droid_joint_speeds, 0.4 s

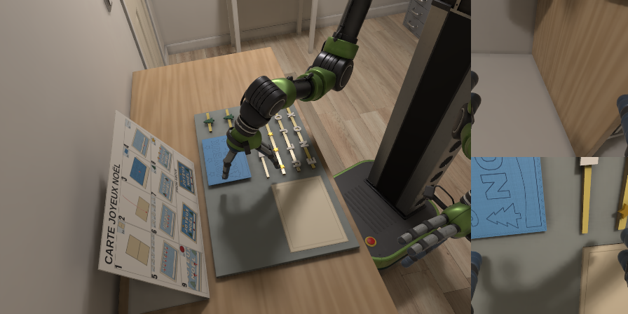R joints -21 25 91 -18 -85 -144, 623 -36 70, -5 10 -99, -95 30 8, 126, tips 0 -75 145, 12 74 147, -12 74 147. L joints 35 -10 134 18 -99 -31, 492 371 144, 94 -5 -34, -34 2 -94, 126, tips 0 75 145, 12 -74 147, -12 -74 147. Torso joints 611. Base. Camera 869 469 776, -25 -61 -76, -88 47 -9

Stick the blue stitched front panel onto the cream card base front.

[0.25, 0.00, -0.16, 0.01, 0.26, -0.20, 0.00, 0.000, 0.000, 0.000, 0.000, 0.000, 0.000, 0.000, 0.000, 0.000, 0.00, 0.00, 0.00, 0.00, 0.00, 0.00, 0.00, 0.000, 0.000, 0.000, 0.000, 0.000, 0.000, 0.000, 0.000, 0.000, 0.000, 0.000, 0.000, 0.000]
